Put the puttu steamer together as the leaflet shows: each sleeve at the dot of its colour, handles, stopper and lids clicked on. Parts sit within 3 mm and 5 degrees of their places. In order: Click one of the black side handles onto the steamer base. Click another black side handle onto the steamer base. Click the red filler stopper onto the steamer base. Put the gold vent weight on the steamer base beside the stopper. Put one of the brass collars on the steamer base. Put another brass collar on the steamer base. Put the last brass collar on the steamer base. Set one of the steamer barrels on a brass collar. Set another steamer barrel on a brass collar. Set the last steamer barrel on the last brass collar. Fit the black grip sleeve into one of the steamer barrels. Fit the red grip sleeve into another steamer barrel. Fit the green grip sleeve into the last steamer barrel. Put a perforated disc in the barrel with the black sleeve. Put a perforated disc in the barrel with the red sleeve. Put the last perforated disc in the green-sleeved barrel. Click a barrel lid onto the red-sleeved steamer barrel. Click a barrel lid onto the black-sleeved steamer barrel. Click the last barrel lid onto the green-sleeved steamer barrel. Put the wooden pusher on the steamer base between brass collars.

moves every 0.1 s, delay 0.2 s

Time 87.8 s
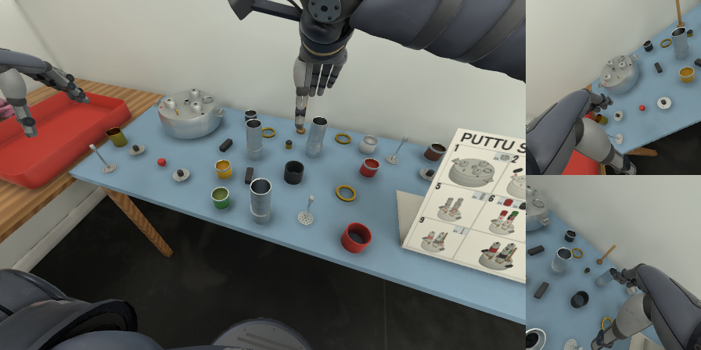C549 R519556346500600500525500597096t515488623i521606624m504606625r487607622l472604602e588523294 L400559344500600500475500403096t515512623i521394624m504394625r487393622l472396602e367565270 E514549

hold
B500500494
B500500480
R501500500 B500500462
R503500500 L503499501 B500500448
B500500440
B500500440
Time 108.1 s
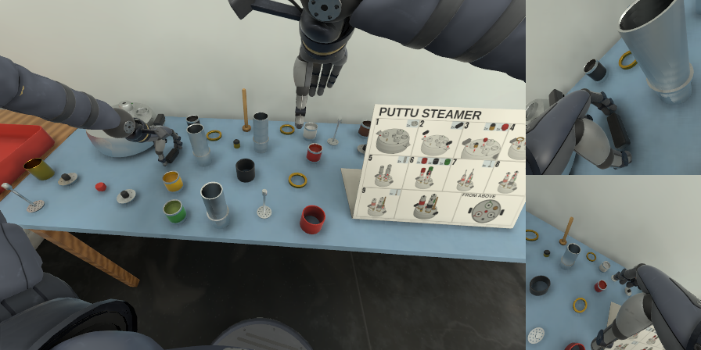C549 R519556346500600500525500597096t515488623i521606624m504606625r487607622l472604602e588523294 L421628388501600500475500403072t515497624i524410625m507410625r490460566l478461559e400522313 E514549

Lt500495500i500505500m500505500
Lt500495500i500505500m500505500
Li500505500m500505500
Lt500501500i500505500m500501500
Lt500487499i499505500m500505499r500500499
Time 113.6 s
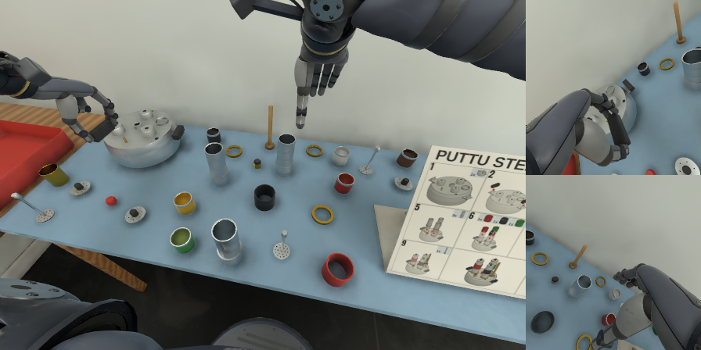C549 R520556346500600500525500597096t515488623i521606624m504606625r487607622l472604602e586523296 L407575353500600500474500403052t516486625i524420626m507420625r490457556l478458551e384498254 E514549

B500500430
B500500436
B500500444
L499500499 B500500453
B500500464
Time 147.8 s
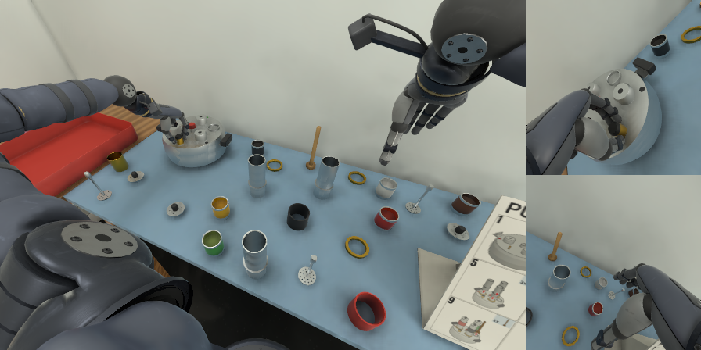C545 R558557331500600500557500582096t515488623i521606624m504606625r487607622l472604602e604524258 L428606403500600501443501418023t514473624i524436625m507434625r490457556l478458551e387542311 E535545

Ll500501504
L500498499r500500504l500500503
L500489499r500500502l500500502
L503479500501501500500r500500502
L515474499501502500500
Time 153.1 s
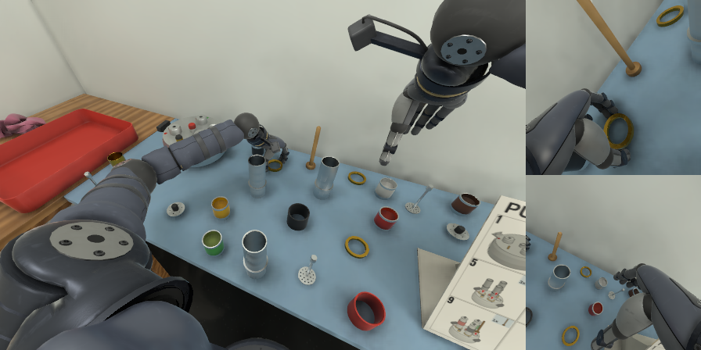C545 R558558332500600500557500582096t515488623i521606624m504606625r487607622l472604602e604524258 L511631398500600501424501435060t515493624i524418625m506418625r490459566l479461560e426589338 E535545

Li500505500m500504500
Lt501498500i500505500m500500501
Li500501500
Lt501494500i500502500m500501500r500500499l500500499
Lt501489500i499503500m500504499r500500497l500500498
Lt501485500i499505500m500505499l501500497
Li499506499r500500497
Lt501486499i499507499m500506499r500500497l501500497
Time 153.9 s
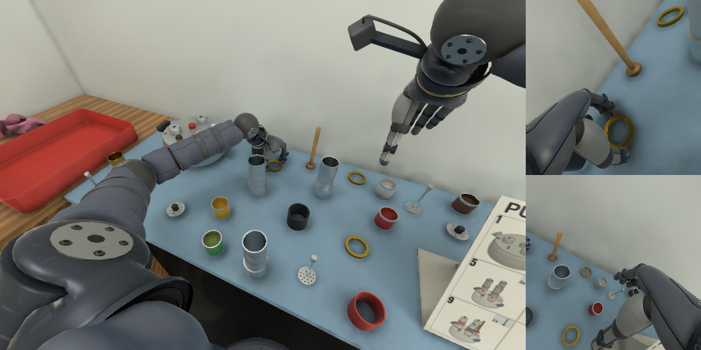C545 R558558332500600500557500582096t515488623i521606624m504606625r487607622l472604602e604524258 L511631398501600501424501435054t515490624i524421626m506421625r490459565l479461559e426589338 E535545

hold
Lr500500497l500500498
Lr500500497l500500498
hold
Lt501487499r500499497l500499498
L500503500i500505499l500499498
L500502500t500488499m500505499
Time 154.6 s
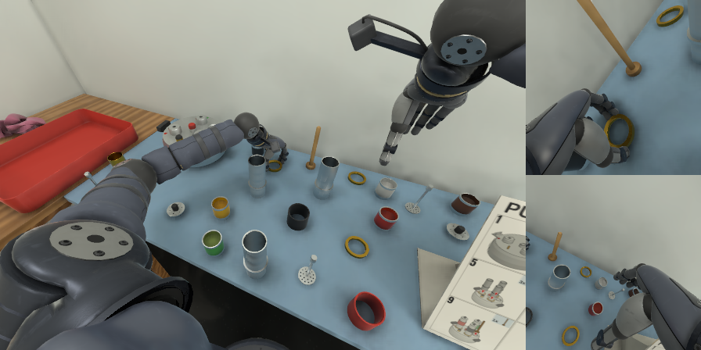C545 R558558332500600500557500582096t515488623i521606624m504606625r487607622l472604602e604524258 L511631398500600500424500435053t515490624i523422625m506422625r491460559l479461553e426589338 E535545

L500500500r499499498l500499499
L499499500i500505500
L499498500
L500496500r500499499l500499499
L500493500
L500486500
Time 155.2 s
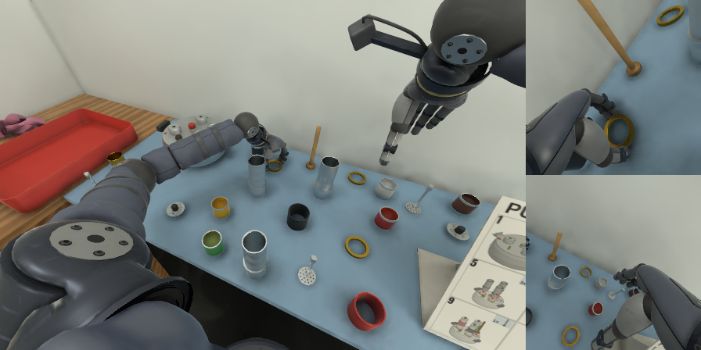C545 R558558331500600500557500582096t515488623i521606624m504606625r487607622l472604602e604524258 L510631397500600500424500435053t514489624i524421625m506422625r490458556l479459551e426589337 E535545

L498479501
L494474503500498500500
L488472506500496500500
L482472510500494500500t501489499
L477473513500493500500
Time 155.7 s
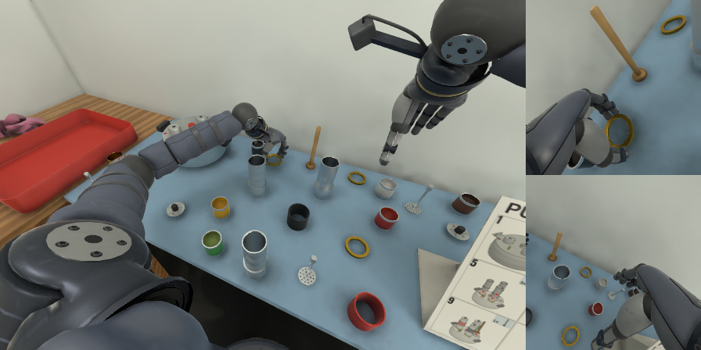C545 R558558331500600500557500582096t515488623i521606624m504606625r487607622l472604602e604524258 L509623398500600500425500434053t514489624i524422625m506422625r490457556l478458551e425586338 E535545

L473476515500492500500
L472478516500491500500
L471481516499490500500
L470483516500490500500
L469484517500490500500
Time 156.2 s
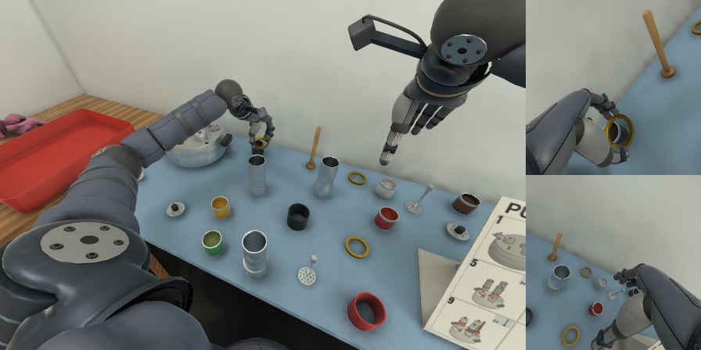C545 R558558331500600500557500582096t515488623i521606624m504606625r487607622l472604602e604524258 L497609405500600501434501425053t514489624i524422625m506422625r490457556l478458551e420580338 E535545

L469485517500490500500
L469486518500490500500
L468488517500490501500
L468488518500490501500
L468489518500490500500e494490499
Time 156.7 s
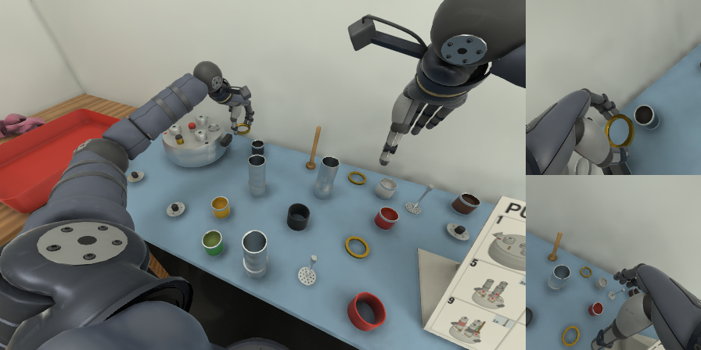C545 R558558331500600500557500582096t515488623i521606624m504606625r487607622l472604602e604524258 L480601414501600500450500414053t515489624i524422625m506422625r490457556l478458551e415575337 E535545

L467490518500489500500
L467491518501489500500
L468493518501490501500
L467494518500489501500
L467496518500489500500
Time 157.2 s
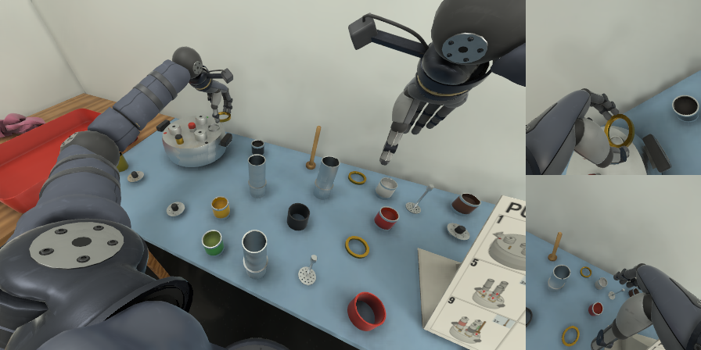C545 R558557331500600500557500582096t515488623i521606624m504606625r487607622l472604602e604524258 L463595424501600500467500405053t515489624i524422625m506422625r490457556l478458551e413570337 E535545

L467498518500490500500
L469502517500490500500
L474507515500491500500
L484514509501494501500
L493517504
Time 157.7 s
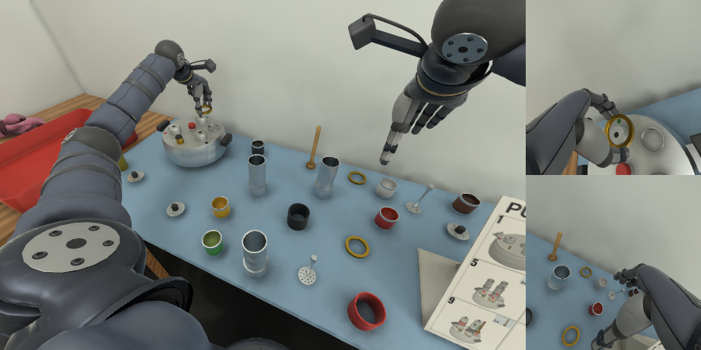C545 R558557331500600500557500582096t515488623i521606624m504606625r487607622l472604602e604524258 L445594434500600500486500401053t515489624i524422625m506422625r490457556l478458551e414568338 E535545

L498511500
L500503500
hold
hold
hold
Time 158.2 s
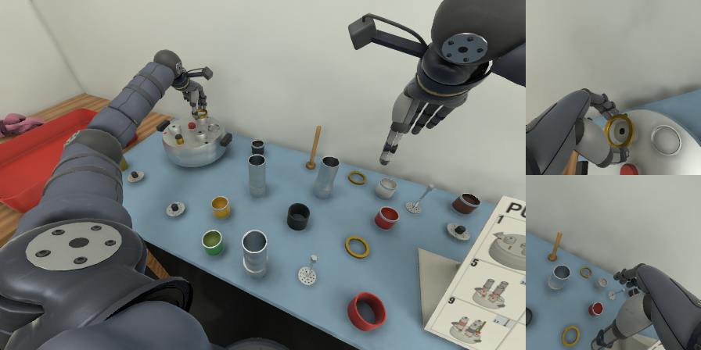C545 R558557331500600500557500582096t515488623i521606624m504606625r487607622l472604602e604524258 L440600437500600500492500400053t515489624i524422625m506422625r490457556l478458551e414570338 E535545

hold
L501503500499500500500
L501507500
L501511500
L500512500
L500513500
L500513499
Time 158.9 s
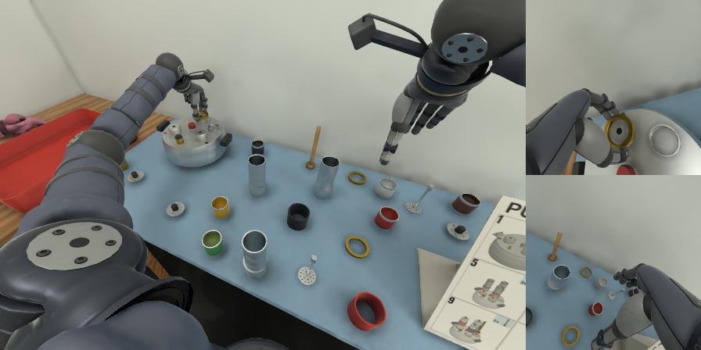C545 R558557331500600500557500582096t515488623i521606624m504606625r487607622l472604602e604524258 L441603437500600499492499400053t515489624i524422625m506422625r490457556l478458551e415571338 E535545

L500508499
L500503500
hold
hold
R509499492 Lt501492500i499504500m500504500
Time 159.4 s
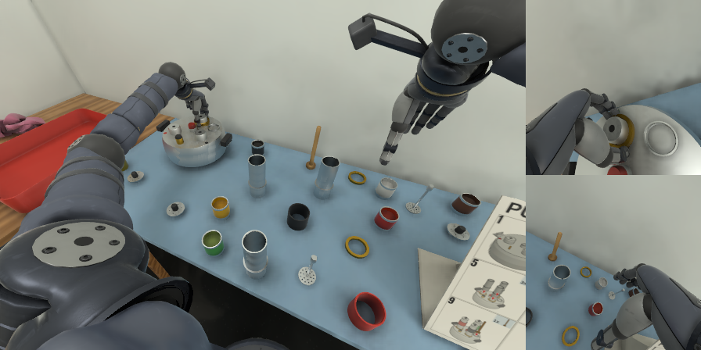C545 R558557331500600500557500582096t515488623i521606624m504606625r487607622l472604602e604524258 L441608437500600500492500400053t515489624i524422625m506422625r490457556l478458551e414573338 E535545

R519499483 Lt500497500i500501500m500501500
R529498473 Lt500501500i500499500m500499500
R535498467 Lt500502500i500498500m500498500
R539498464 Lt500503500i500496500m500497500
R540499463 Lt500504500i500495500m500496500
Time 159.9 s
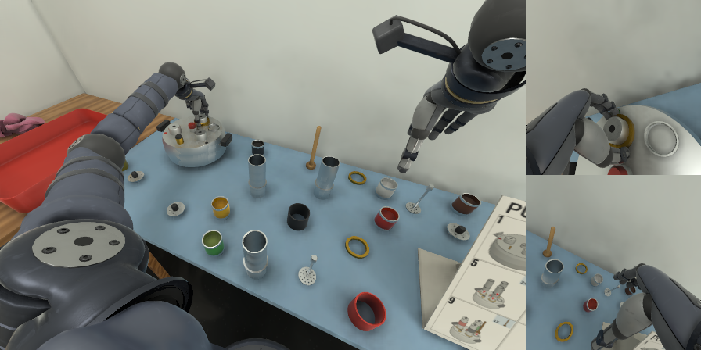C545 R565557325500600500557500582096t515488623i521606624m504606625r487607622l472604602e610525251 L441608437500600500492500400055t515491624i524421626m506421625r490457556l478458551e414573338 E535545

R540500463 Li500492500m500492500r500500503l500501504
R540500463 L500498500t500501500m500494500r500501503l500501503
R540500464 L500487500i499497500m500495500r500502507l501502506
R540501463 L502476498m500499500r500501504l500501503
R540502463 L511469489500503500500r500500504
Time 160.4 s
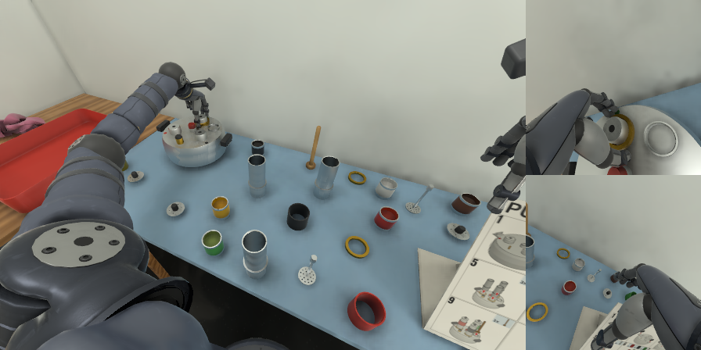C545 R587557305500600501557500582096t515488623i521606624m504606625r487607622l472604602e625530226 L441608437500600499492499400067t514495624i524413626m506414625r490458558l478459553e414572338 E535545

R541503463 L521469479500507500500r500500502l500500502
R540504463 L530476470500510500500r500500502e485491492
R540505463 L536484464500511500500r500500502
R540507463 L539490461499512500500r500500502l501500502
R540508464 L540492461499513499500
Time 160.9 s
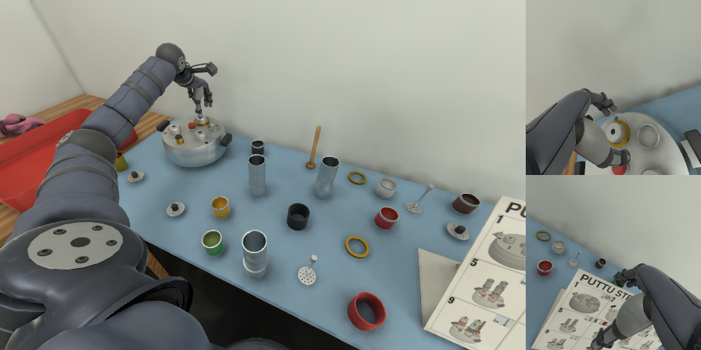C545 R608558286500600500557500582096t515488623i521606624m504606625r487607622l472604602e630539198 L449594429500600500483500401067t514494624i523412626m506412625r490459564l478461558e411569336 E535545

R539511464 L541494461499513499500r500501501
R538514465 L541495461499512500500
R535520468 L540496460499512500500
R530524472 L541497460500513499500
R520525481 L541498461500513499500
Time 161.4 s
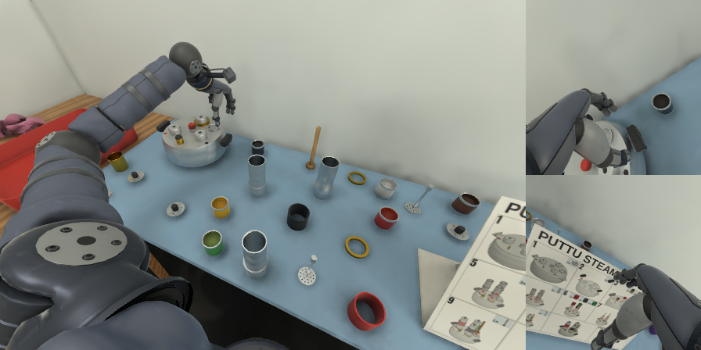C545 R630564266500600500557500582096t515488623i521606624m504606625r487607622l472604602e625549173 L470590408499600500461499408067t514494624i523412626m506412625r490460566l479461559e406568333 E535545

R511521490 L540499461499513500500
R504513497 L540500462499513500500
L540501462499512499500e516508509
L540501461499512499500e518507510
L540502460500513500500
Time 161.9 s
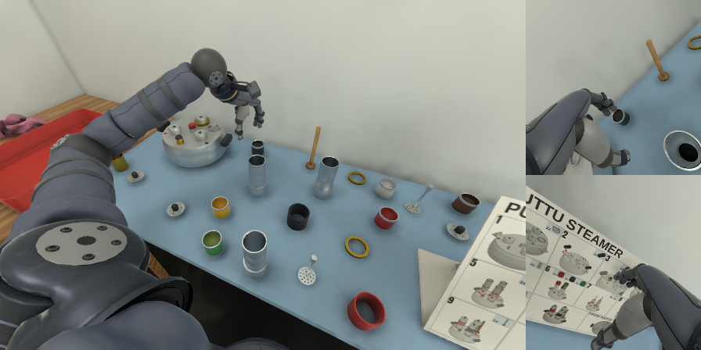C545 R639575257500600500557500582096t515488623i521606624m504606625r487607622l472604602e619552161 L492589387499600500440500420067t514494624i523412626m506412625r490460566l479461559e410571336 E535545

L541503461500513500500
L540504461499512500500
L540505461499512499500
L540506461500513499500
L540507461500513500500
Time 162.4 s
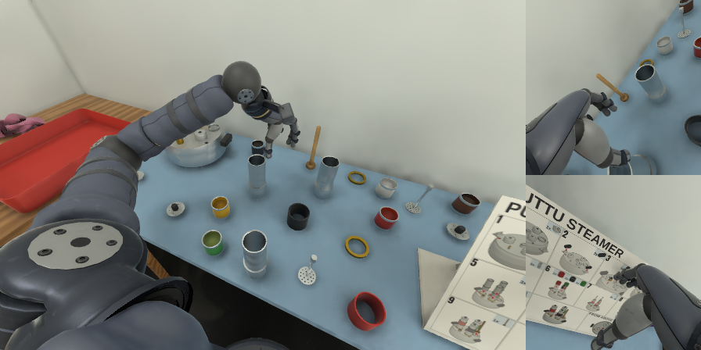C545 R639575257500600500557500582096t515488623i521606624m504606625r487607622l472604602e619552161 L514590366499600500424499435067t514494624i523412626m506412625r490460566l479461559e423576341 E535545

L539509461500512500500
L539511461500512500500
L539513462500512500500
L538516463499512499500
L537519464499512499500
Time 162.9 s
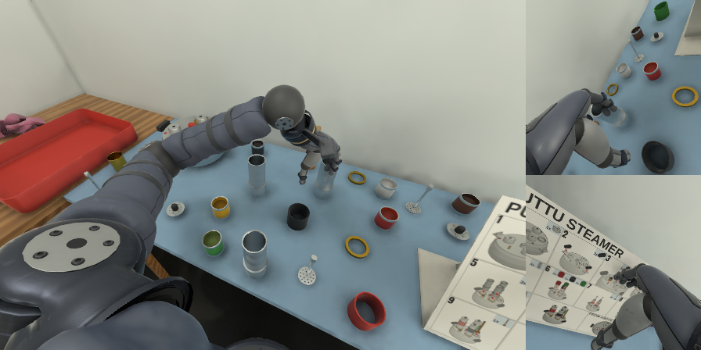C545 R639575257500600500557500582096t515488623i521606624m504606625r487607622l472604602e619552161 L535594344499600500411500455067t514494624i523412626m506412625r490460566l479461559e443583345 E535545

L536524465500511500500
L534528466500511500500
L528534471500509499500
L522538478500507499500e512517489
L513534487500504499500
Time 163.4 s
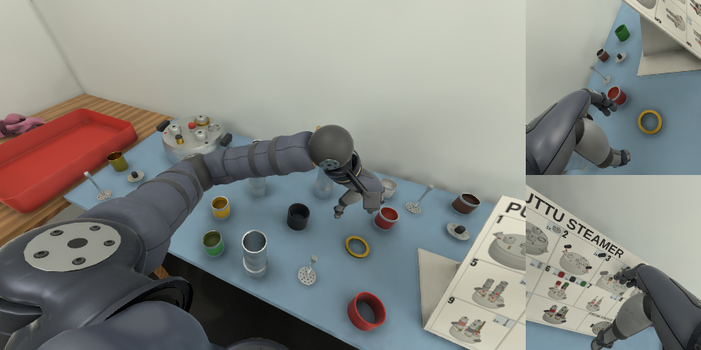C545 R639575257500600500557500582096t515488623i521606624m504606625r487607622l472604602e619552161 L555606325499600500403499475067t514494624i523412626m506412625r490460566l479461559e462591343 E535545

L506526494
L501515498
hold
L499500501500500500500
hold
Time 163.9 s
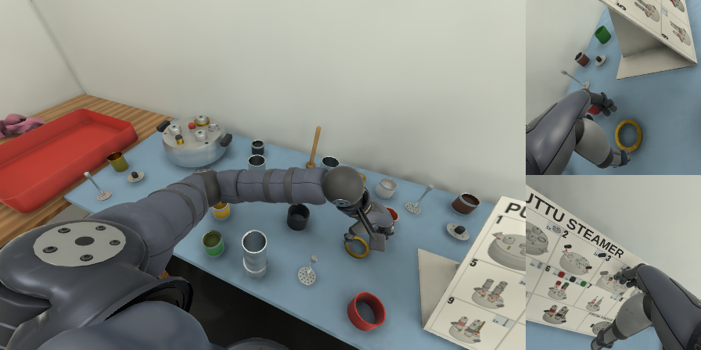C545 R639575257500600500557500582096t515488623i521606624m504606625r487607622l472604602e619552161 L562622318500600500402500482067t514494624i523412626m506412625r490460566l479461559e465598339 E535545

L500501500t501502500i500498500m500498500
L499507500
L498514500500501500500m500498500
L499518501t500501500
L500519500
L499517500500500499500
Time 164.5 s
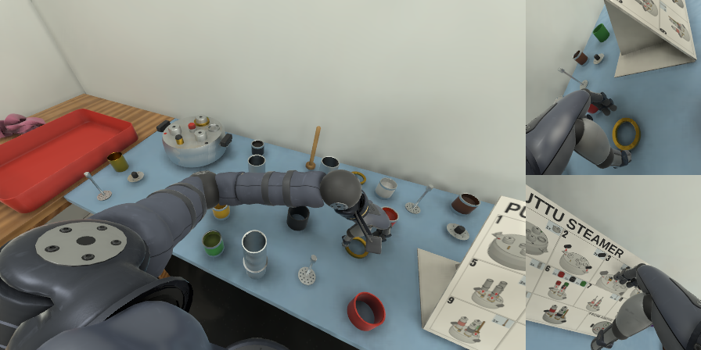C545 R639575257500600500557500582096t515488623i521606624m504606625r487607622l472604602e619552161 L561625318500600500402500482070t515496624i523411626m506411625r490460566l479461559e464599338 E535545

L499513500
L500507500
hold
L499505500
hold
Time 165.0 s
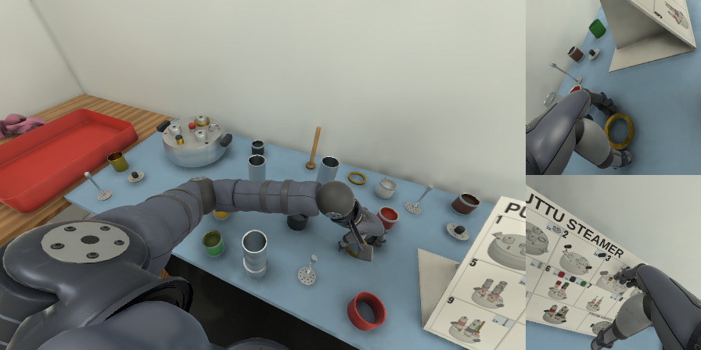C545 R639575257500600500557500582096t515488623i521606624m504606625r487607622l472604602e619552161 L562631319501600500402501483071t515497624i523410626m506411625r490460566l479461559e462602336 E535545

Lt500495500i500503499m500504500
Lt500494500i500504500m500505500
Li500505500
Lt500493500i500506500m500505500
Lm500505500
Li500505500
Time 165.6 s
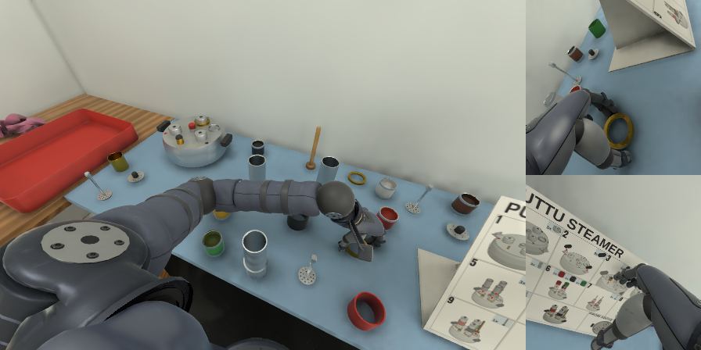C545 R639575257500600500557500582096t515488623i521606624m504606625r487607622l472604602e619552161 L562631319501600500402501483067t515496624i523414625m506414625r490460566l479461559e462602336 E535545

Lt501493500i500505500m500505500
Li500505500
Lt501493500m500504500
Lt500493500i500505500m500504500
Li500505500m500504500
Lt500493500m500504500
Lt500498500i500505500m500499500
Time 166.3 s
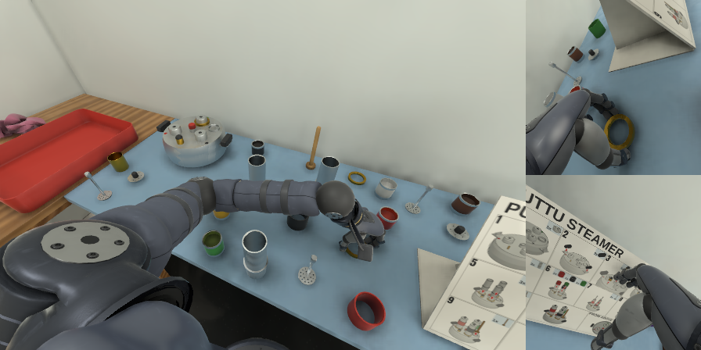C545 R639575257500600500557500582096t515488623i521606624m504606625r487607622l472604602e619552161 L562631319501600500402501483056t515493624i524421625m506422625r490460566l479461559e462602336 E535545

Lt501495501i500501500m500501500
Lt501490501i500503500m500502500r500500499l500500499
L499505500t501486499i500505499m500505499r500500497l500500497
Lt501485499m500506499
Li499506499r500500497
Lt501485499m500506499r500500497l501499498
Ll501499498
Lr500500497l501499498
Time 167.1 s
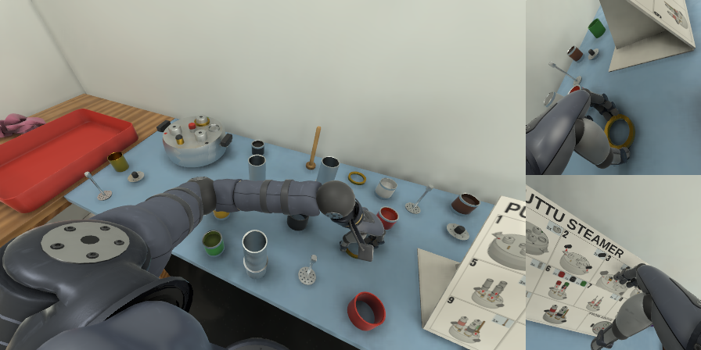C545 R639575257500600500557500582096t515488623i521606624m504606625r487607622l472604602e619552161 L561631319501600500402500483053t515491624i524423625m506423625r490460562l479461557e462602336 E535545

Lr500500497l500500498
L500504501
L500503501t501487500m500505500r500499497l500500498
L500502501l500499498
L500500500i500505500
L500499500t501487499m500504499r499499499l500499499
